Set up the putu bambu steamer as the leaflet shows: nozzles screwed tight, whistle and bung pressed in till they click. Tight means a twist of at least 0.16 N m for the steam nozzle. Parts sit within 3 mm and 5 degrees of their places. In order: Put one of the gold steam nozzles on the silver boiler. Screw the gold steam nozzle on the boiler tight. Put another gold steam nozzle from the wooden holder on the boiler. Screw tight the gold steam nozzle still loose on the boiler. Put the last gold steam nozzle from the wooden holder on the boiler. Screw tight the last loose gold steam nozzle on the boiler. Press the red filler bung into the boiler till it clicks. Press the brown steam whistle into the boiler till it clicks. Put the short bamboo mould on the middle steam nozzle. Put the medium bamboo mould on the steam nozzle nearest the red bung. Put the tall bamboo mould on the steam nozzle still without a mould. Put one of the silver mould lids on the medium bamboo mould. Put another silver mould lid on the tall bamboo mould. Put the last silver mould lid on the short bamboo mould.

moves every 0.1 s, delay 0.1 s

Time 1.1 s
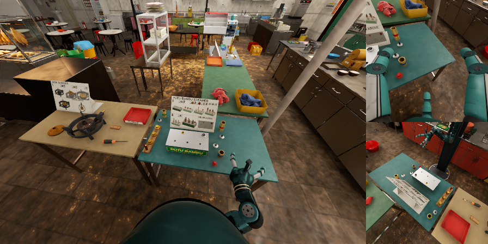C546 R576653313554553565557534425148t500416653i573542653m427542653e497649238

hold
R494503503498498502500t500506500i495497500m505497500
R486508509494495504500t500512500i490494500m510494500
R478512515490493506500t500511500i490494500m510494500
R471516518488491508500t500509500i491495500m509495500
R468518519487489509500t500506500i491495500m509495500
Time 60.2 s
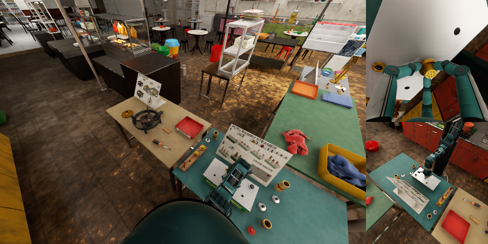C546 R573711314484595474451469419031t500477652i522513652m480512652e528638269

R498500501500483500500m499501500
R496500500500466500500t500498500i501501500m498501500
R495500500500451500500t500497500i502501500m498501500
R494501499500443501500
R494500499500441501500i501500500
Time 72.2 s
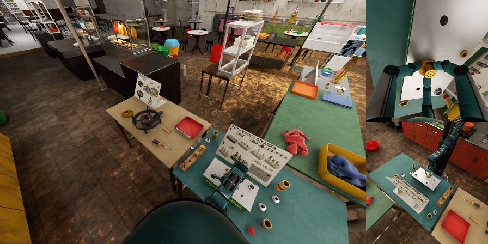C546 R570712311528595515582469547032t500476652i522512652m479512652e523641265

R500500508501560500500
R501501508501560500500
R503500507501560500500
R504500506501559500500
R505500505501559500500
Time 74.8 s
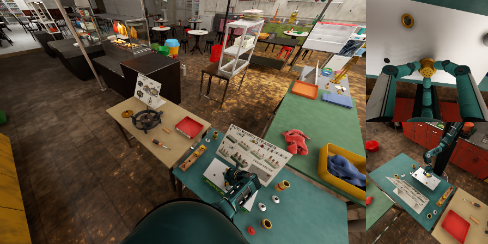C546 R572712312501600500556500417035t500474652i523513652m478513652e527641259

R500499500500470501500t500499500
hold
hold
R500500500500500500500
hold
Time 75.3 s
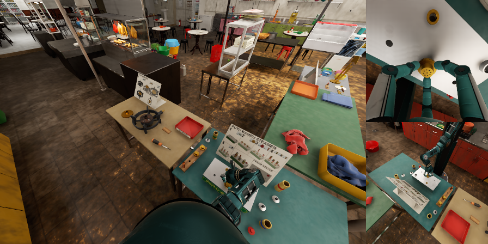C546 R572711312500600500581500442037t500473652i523513652m477513653e534636265

hold
Rt500503500i498499500m503498500
R500500500500501500500t500505500i496498500m505497500
R500500500500502500500m502499500
R500500500500502500500t500505500i496498500m500500499
R500500501500504500500t500502500i496498500m500500499
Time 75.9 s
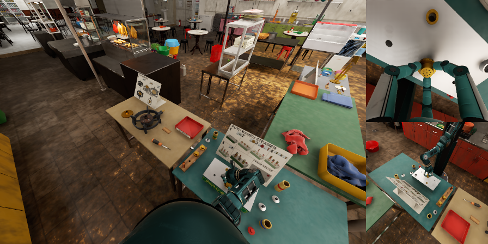C546 R572711312500600500581500441031t500477652i520512652m478513653e534636265

R500501500500509500500t500501500i499500500m503499499
R500501500500524500500t500507497i491495496m511494496
R499501499499539500500t500513493i485491491m519489491
R499500499500547500500t500520490i478487486m525485486
R499500499500549500500
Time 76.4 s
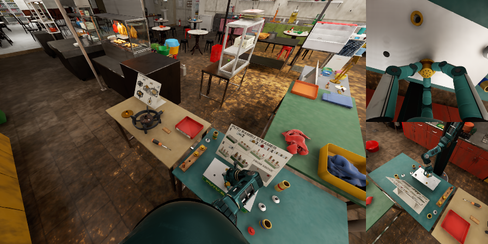C546 R572712312500600499556500417026t500479652i517510652m480512652e529640261

R498500500500549500500t500518491
R498500500500548499500
R498500500500548499500
R498500501501545499500
R499500501501529499500
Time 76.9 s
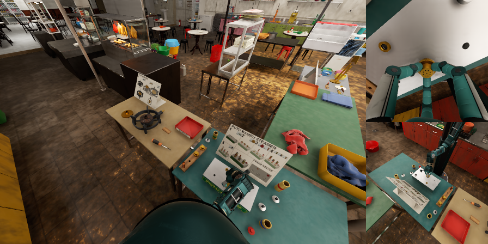C546 R572712312499600499472499404025t500480652i517510651m481511652e516646254

R498500500500512500500
R498500501
hold
Rt500513494i483490491m518489490
Rt500504498i494496497m506496497
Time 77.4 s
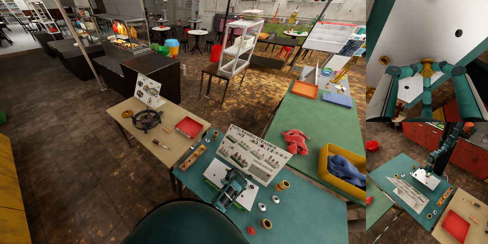C546 R572712312500600500449500414025t500480651i517510652m480511652e514646254

R498499501t500499500i501500500m499500500
Rt500499500
R499500501500501500500t500499500i501500500m498501500
Rt500498500i501500500m498501500
Rt500495500i503502500m496502500
Rt500494500i504502499
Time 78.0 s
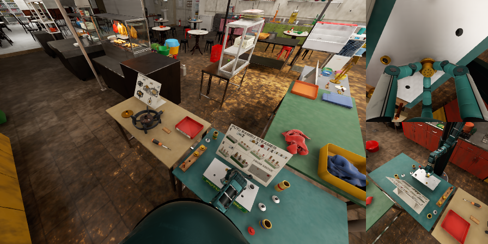C546 R572711312500600500448500415031t500477652i521512652m478513652e514646253

Ri505503499
Ri503502500
Rt500499501i501501501
Rt500499501
R500499500
hold
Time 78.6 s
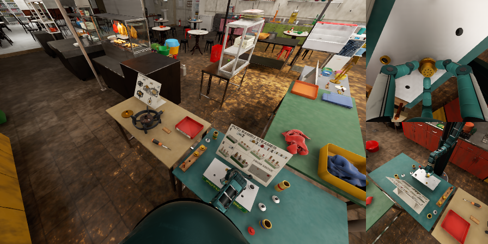C546 R572711312500600500448500415041t500472653i525515652m475514652e514646253

hold
hold
R498488503501499499500t500497500i502501500m498501500
R496476508502498497500
R491468521506494494500m498501500
R486465533510491492500
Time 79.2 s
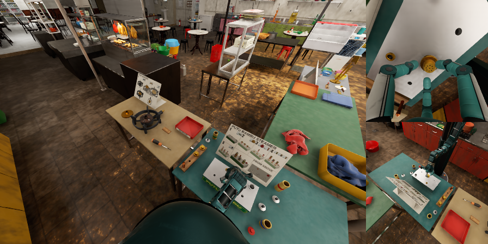C546 R571706314502600502449502414044t500469653i526515653m474515652e513647253

R483465540512490491500
R483467542512490491500
R483468543510489492500
R483468544509490494500
R483468544507491496500
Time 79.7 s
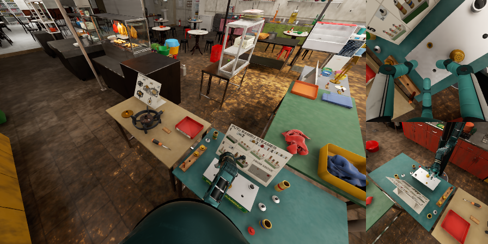C546 R563688335516596522468526409046t500468653i527516653m473516652e509647254

R483468545505491498500
R483469545502491499500
R483469545500491500500
R483469545498492501500
R484469545496493503500
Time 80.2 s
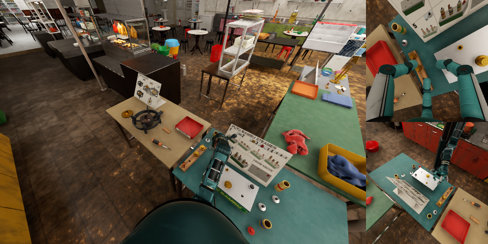C546 R554671359515594531484533407046t500468653i527516653m473516652e513642269

R484468546492493504500
R484468546489493504500
R484470543487494505500
R486473540486495505500
R488476534487496504500
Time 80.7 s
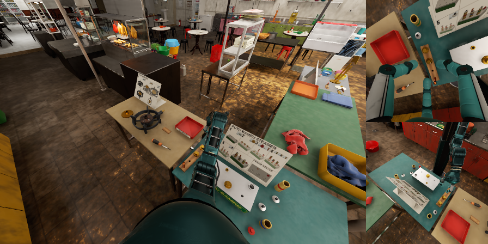C546 R545655383505599516495517402046t500468653i527516653m473516652e519622297

R490480527489497503500
R494487516493498502500
R497494506
hold
hold
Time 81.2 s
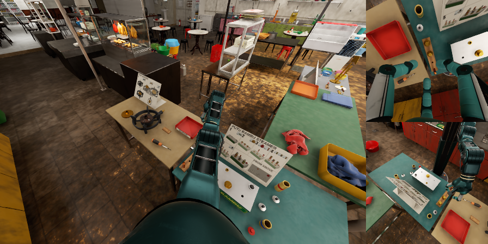C546 R541646394500600499499499400046t500468653i527516653m473516652e521596314

hold
hold
hold
R500503500
R500506500e500506500
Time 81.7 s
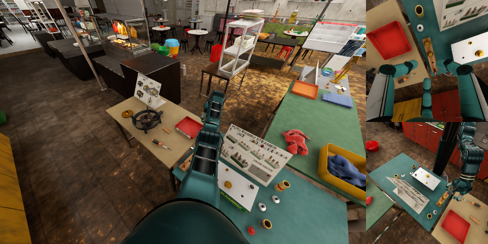C546 R541646395500600500499500400046t500468653i527516653m473516652e521597314

R500511499e500512500
R500515500e500516500
R500518500e500518500
R500521500e500520500
R500525500e500521500
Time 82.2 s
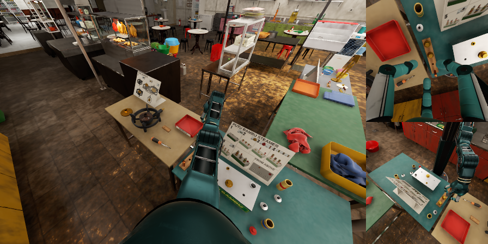C546 R541647394500600500499500400046t500468653i527516653m473516652e521596314

R500525500e500521500
R500521500e500520500
R500519500e500520500
R500519500e500520500
R500519500e500520500
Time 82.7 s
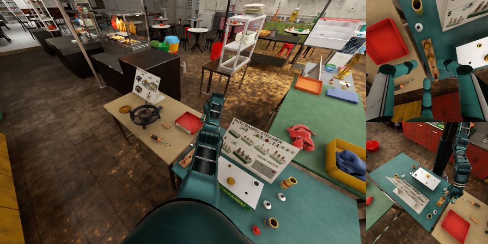C546 R541648394500600500499500400046t500468653i527516653m473516652e521596314

R500520500e500520500
R500519500e500520500
R500519500e500520500
R500520500e500520500
R500521500e500520500
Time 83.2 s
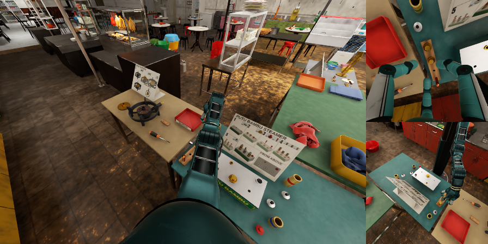C546 R541648395500600500499500400046t500468653i527516653m473516652e521596314

R500520500e500520500
R500519500e500520500
R500519500e500520500
R500519500e500520500
R500521500e500521500
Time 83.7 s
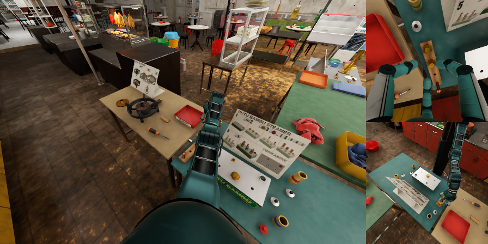C546 R541648395500600500499500400046t500468653i527516653m473516652e521596314

R500522500e500521500
R500521500e500521500
R500520500e500521500
R500521500e500521500
R500521500e500521500
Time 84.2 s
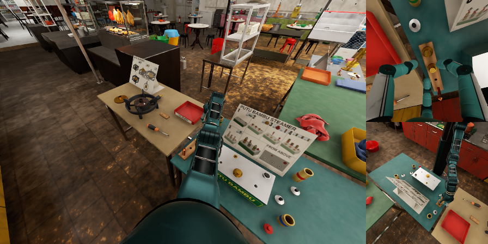C546 R541648395500600500499500400046t500468653i527516653m473516652e521596314

R500520500e500521500
R500520500e500521500
R500521500e500521500
R500521500e500521500
R500521500e500521500
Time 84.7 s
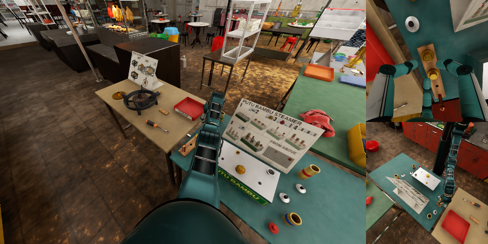C546 R541648395500600500499500400046t500468653i527516653m473516652e521596314

R500520500e500521500
R500519500e500521500
R500516500e500520500
R500512500e500516500
R500507500e500509500
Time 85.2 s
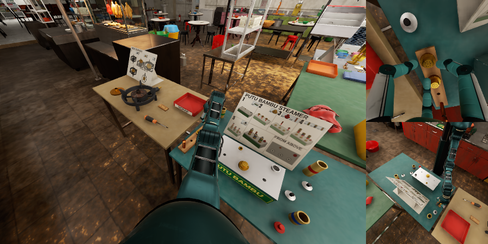C546 R541647395500600500499500400046t500468653i527516653m473516652e521596314

R500503499
hold
hold
hold
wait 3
R500508499t500502500i498499500m501499500
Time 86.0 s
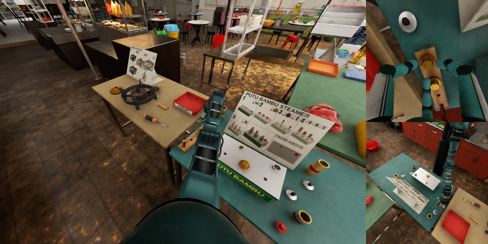C546 R541646394500600500499500400046t500468653i527516653m473516652e521597314

R499516499t500506498i493496498m506496498
R499520499t500503500i498499500m502499500
R499517500t500504499i495497499m504497499
R500510500t500508497i490494496m510494496
R500504499t500500501i501501501m500500501
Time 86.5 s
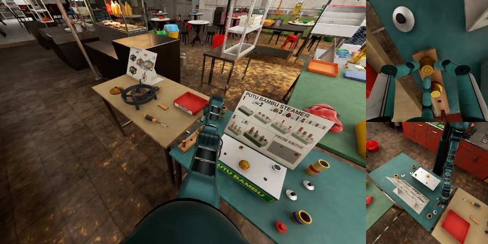C546 R540654394500600500499500400038t500473652i523513652m476514652e521599313

Rt500497501
R500500500t500495502i506503502m494503502
Rm497502501
Ri501500500
Rt500503500i497498500m503498500
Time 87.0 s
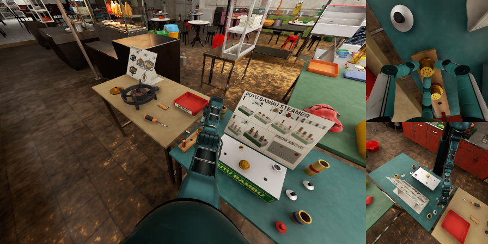C546 R540655394500600500499500400040t500472653i525514653m476514653e521599313

Rt500505500i495497500m505497500
Rt500505500
Rt500505500i495497500m505497500
Rt500502499i497498499m503498499
Rt500508497i490494496m510494496
Rt500513494i484491491m516491491
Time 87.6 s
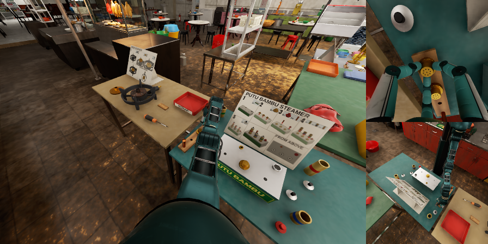C546 R540655394500600500499500400027t500477652i519511653m481511653e521599313

Rt500515493i482490489m518489489
hold
Rm517490490
Ri483490491
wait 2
R500498500
R500495500e500496500
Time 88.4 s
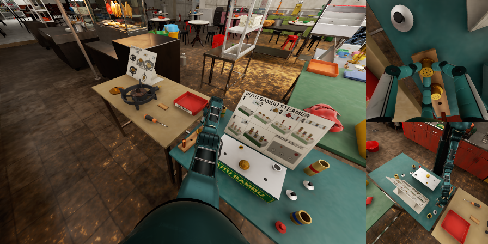C546 R540655394500600500499500400025t500479652i518510652m482510652e521599313

R500491500e500492500
R500487500e500487500
R500483500e500483500
R500479500e500480500
R500476500e500479500
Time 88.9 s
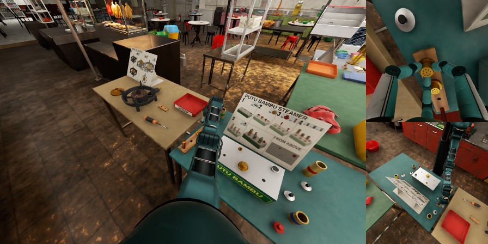C546 R540654394500600500499500400025t500479652i518510652m482510652e521599313

R500473499e500479500
R500474499e500478500
R500477499e500477500
R500477500e500477500
R500477500e500478500
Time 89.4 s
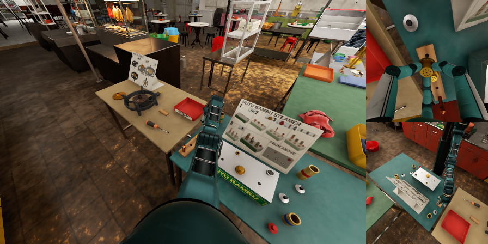C546 R540653394500600500499500400025t500479652i518510652m482510652e521599313

R500479500e500478500
R500479500e500478500
R500478500e500478500
R500478500e500479500
R500479500e500480500
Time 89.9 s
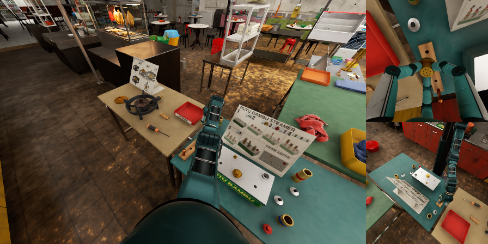C546 R541653394500600500499500400025t500479652i518510652m482510652e521599313

R499480499e500481500
R499479499e500479500
R500477500e500477500
R500478500e500477500
R500478500e500478500
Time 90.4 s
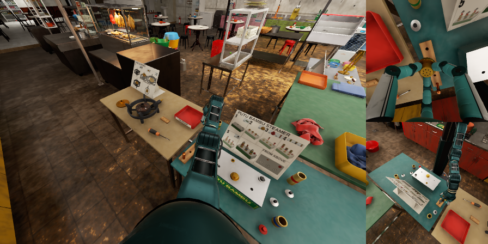C546 R540653394500600500499500400025t500479652i518510652m482510652e521599313

R500478500i484490491m517489490e500478500
R500477500i484490491m517489490e500478500
R500477499i484490491m517489490e500478500
R500477499i484490491m517489490e500478500
R500478500i484490491m517489490e500477500
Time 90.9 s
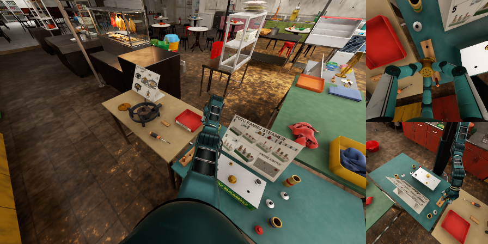C546 R540653394500600500499500400025t500479652i518510652m482510652e521599313

R500478500i484490491m517489490e500477500
R500477500i484490491m517489490e500477500
R500476500i484490491m517489490e500478500
R500477500i484490491m517489490e500479500
R500479500i484490491m517489490e500479500
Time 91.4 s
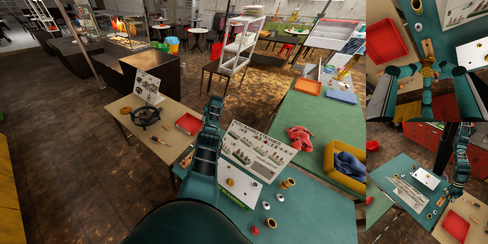C546 R540653394500600500499500400025t500479652i518510652m482510652e521599313

R500481500i484490491m517489490e500479500
R500484500i484490491m517489490e500480500
R500487499i484490491m517488490e500483500
R500491499i484490491m517488490e500490500
R500496500i484490491m516488490
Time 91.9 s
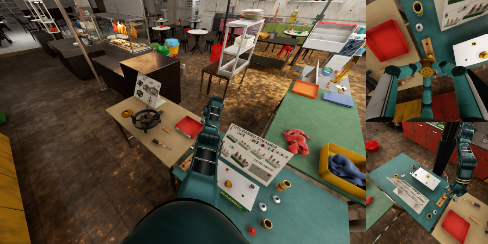C546 R540654394500600500499500400025t500479652i518510652m482510652e521599313

Ri484490491m516488490
Ri484490491m516488490
Rm516488490
Rm516488490
R500499499m516488490
R501503491503495499500m516488490
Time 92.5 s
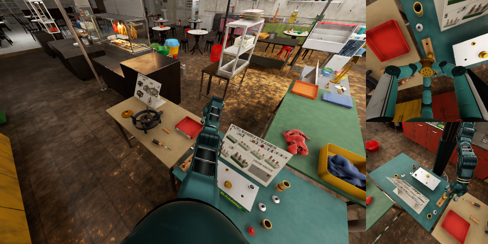C546 R540655394500600500499500400025t500479652i518510652m482510652e521599313

R503509482507490498500m516488490
R504517470510485496500m516488490
R506522462513480493500m516488490
R508527455513476491500m516488490
R508529452511475490500m516488490
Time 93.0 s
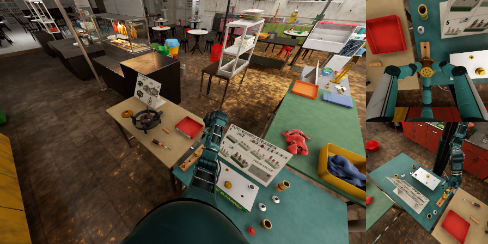C546 R543663381506598518525516405025t500479652i518510652m482510652e520622297

R508530452508475489500i485490491m516488490
R509530452504475489500i485490491m516488490
R509530453499475490500i485490491m516488490
R509531454493476493500i485490492m516488491
R510531454488476496500i485490492m516488490
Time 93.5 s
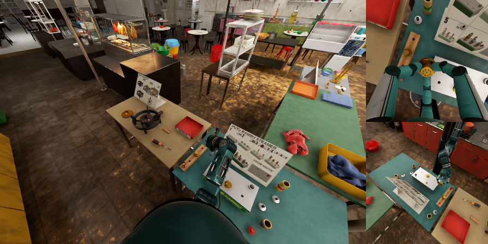C546 R547679356513594531568514428025t500479652i518510651m482510652e518640272

R510531455484477498500i485490492m516488490
R510531456483477501500i485490491m516488490
R510531456483478503500i485490491m516488490
R509529461485481505500i485490491m516488490
R506524472489486505500i485490492m516488490
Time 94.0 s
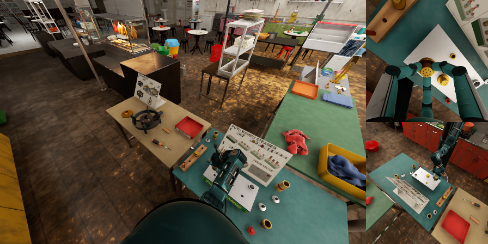C546 R552696331504600508592499461025t500479652i518510651m482510652e522640269

R504517483493491503500i485490492m516488490
R502508493i485490492m516488490
Ri485490492m516488490
Ri485490491m516488490
Ri485490491m516488490
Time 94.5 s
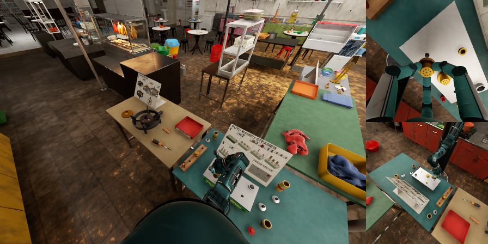C546 R554702325500600500596500472025t500479652i518510652m482510652e526638270

Ri485489492m516488490
R500499500i485490492m516488490
Ri485490492m516487490
Ri485489491m516487490
R499503503i485489492m516487490
R498509509499500501500i485489492m516487490
R498513511499500502500i485489492m516487490
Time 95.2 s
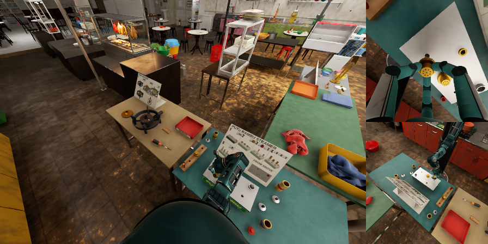C546 R553703326500600500596500471025t500479652i518510652m482510652e527637271

R499513506i485489491m516487490
R500511502i485489491m516487490
R500507500t500515493i485489491m516487490
R500504499i485489492m516487490
R500504499i485489492m516487490
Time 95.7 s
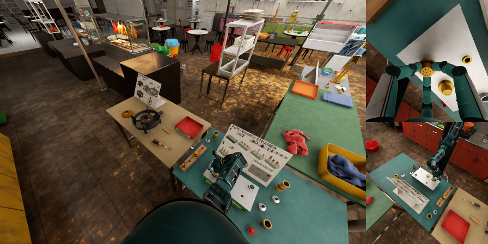C546 R553709328498600499596502471025t500479652i518510652m482510652e529634275

R500504500i485489492m516487490
R500503501i485489491m516487490
R500503500i485489491m516487490
Ri485489492m516487490
Ri485489492m516487490
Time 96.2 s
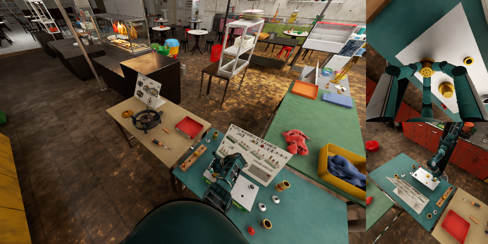C546 R553710328498600500596502471025t500479652i518510651m482510652e530634276

Ri485489492m516487490
Ri485489492m516487490
Ri485489492m516487490
Ri486489492m516487490
R500500499500510499500i486489492m516487490
R500498499500531498500i486489492m515487490
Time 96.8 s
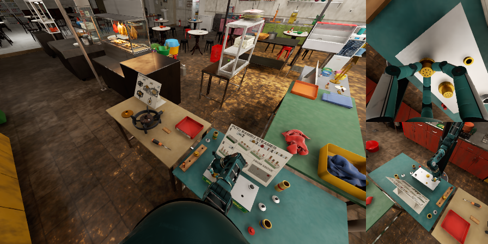C546 R553710328498600500596502471025t500479652i518510651m482510652e530634276

R500497499500547499500i485489492m515487490
R500497499500553499500i485489492m516487490
R500497499500554499500i485489492m515487490
R499497499501555500500i485489492m515487490
R500497500501554500500i485489492m515487491
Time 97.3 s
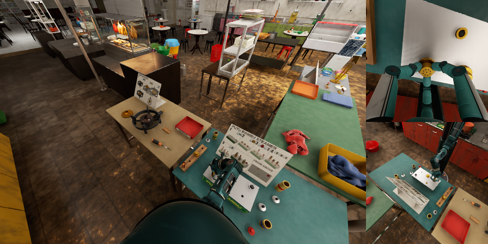C546 R553710328500600499548499412025t500478652i518510652m482510652e519643263

R500497500501551499500i485489491m515487490
R500497500501544499500i485489491m515487490
R500497500501525499500i485489492m516486490
R500496500501509499500i486489492m516486490
Ri485489492m516486490
